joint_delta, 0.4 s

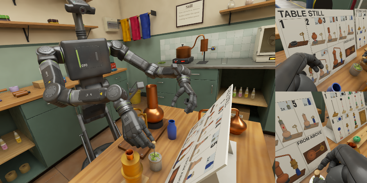R joints 56 4 -57 59 8 -59 102, 681 5 118, 35 46 -82, 80 -61 0, 8, tips 15 30 124, 16 63 126, 6 44 74, -10 40 66, -21 39 59. L joints 42 37 -28 69 81 -54 14, 610 239 147, 0 -70 -71, -100 0 1, 68, tips 15 -5 124, 24 -88 125, 6 -88 125, -10 -41 66, -21 -39 60. Torso joints 341. Base. Camera 992 -218 446, -81 49 -33, 55 83 -11

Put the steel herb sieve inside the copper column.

R500490499480493513504492t500506501i501490501m500500501r500500500l500500500 L500500500501500500501500t500500500i500500500m500499500r500500499l500500500
